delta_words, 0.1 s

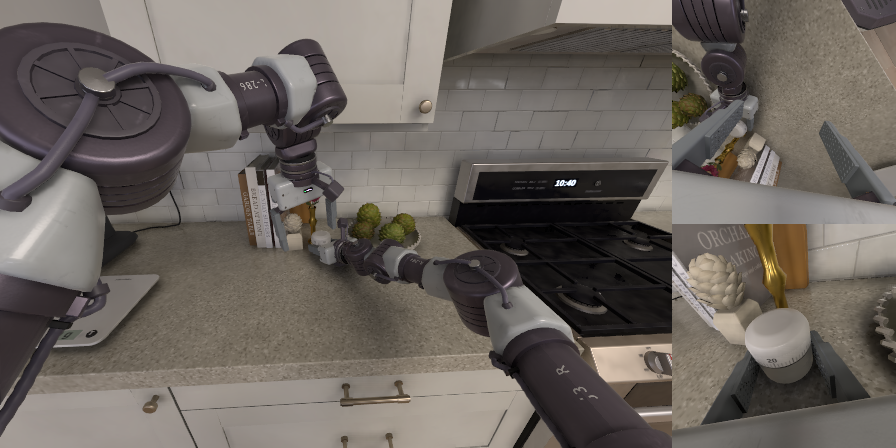R -52 422 712, -53 31 79, 83 0 56, 61. L -57 248 468, 5 98 20, -82 15 -55, 104. Camera 1359, 0 44 90, 100 0 0

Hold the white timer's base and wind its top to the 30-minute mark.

R left 1 up 8 near 17 close 10 L right 0
